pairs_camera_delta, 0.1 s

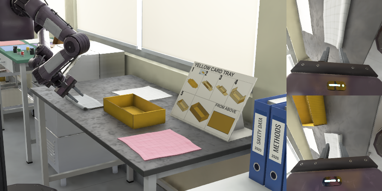R -334 10 2305, 59 60 54, -62 77 -16, 32. L -445 -43 2486, 59 60 54, -63 76 -16, 32. Base. Camera 1523, 0 -96 -28

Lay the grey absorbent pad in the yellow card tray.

R: position x=-1 y=-4 z=+3 rotation rx=-1.5 ry=-2.5 rz=-0.4 grip=+3 | L: position x=+0 y=-6 z=+6 rotation rx=-1.0 ry=-0.4 rz=+1.5 grip=+3 | base forward=+0 left=+0 turn_left=+0.0
